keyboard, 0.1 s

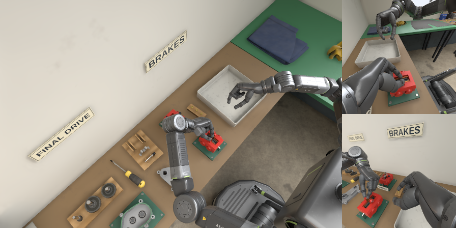R 264 909 521, -53 71 -47, -78 -18 60, 11, tips 15 28 124, 15 65 125, 6 44 75, -10 40 66, -22 39 60. L 161 978 391, 44 83 -34, -63 1 -78, 0, tips 18 -39 124, 16 -58 126, 6 -44 66, -10 -42 59, -22 -41 53. Base. Camera 1904, -1 89 46, 100 1 0

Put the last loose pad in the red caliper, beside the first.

L> z10 index 0 3 1 ring 0 -1 -1 little 1 1 3
